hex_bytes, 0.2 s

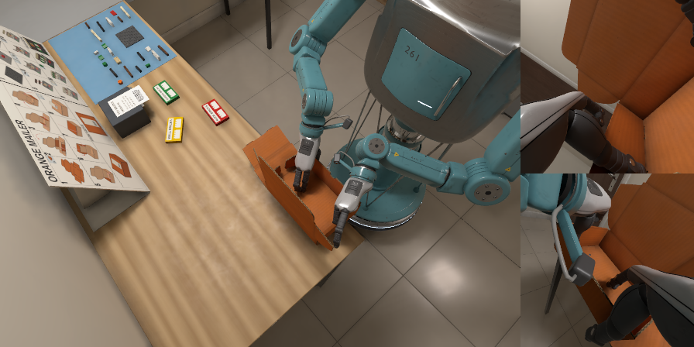R 98 875 433, 14 99 -3, -48 4 -88, 84, tips 15 4 124, 21 102 126, 9 105 122. L 162 833 248, -10 79 -60, 48 57 67, 76, tips 30 17 121, 20 -42 63, 4 -106 125. Base. Camera 892, -5 89 45, 100 6 0

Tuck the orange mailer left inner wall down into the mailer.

80080080080080080022D8008008008008008008008008007FE7F97F98008008005DA800800800800800800800800800800800800
